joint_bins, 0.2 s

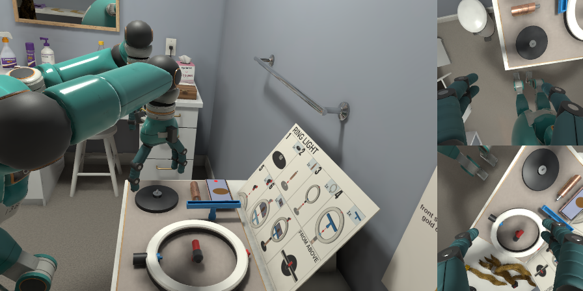R joints 146 64 -92 100 -62 89 -157, 493 -113 971, 0 2 -100, 74 68 1, 108, tips 0 -63 146, 12 62 147, -12 62 147. L joints 122 68 -51 114 -66 112 -18, 424 155 998, 0 1 -100, -15 -99 -1, 107, tips 0 63 146, 12 -62 147, -12 -62 147. Torso joints 332. Base. Camera 503 -753 1372, 17 88 -44, 98 -12 12

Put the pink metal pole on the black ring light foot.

127 128 130 128 127 129 113 189 128 131 128 128 121 128 128 121 128 131 126 113 123 120 118 94 187 128 125 128 128 135 128 128 135 128 128 128 128 128
